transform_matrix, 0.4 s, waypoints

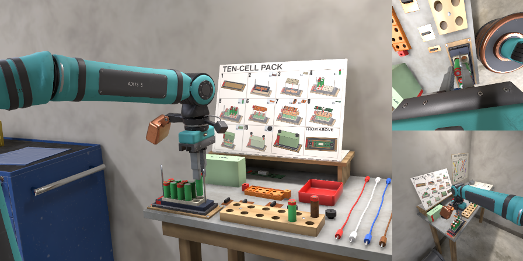R 515 149 101, -1 0 -100, -80 -61 0, 17. Base. Camera 140 -806 412, 36 91 -19, 92 -38 -7
matrix: 0.606 -0.796 -0.005 0.515 -0.796 -0.606 0.002 0.149 -0.005 0.003 -1.000 0.101; gripper: 0.017
base: 0.000 0.000 0.000

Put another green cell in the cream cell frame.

matrix: 0.606 -0.796 -0.005 0.515 -0.795 -0.606 0.003 0.151 -0.006 0.002 -1.000 0.091; gripper: 0.010
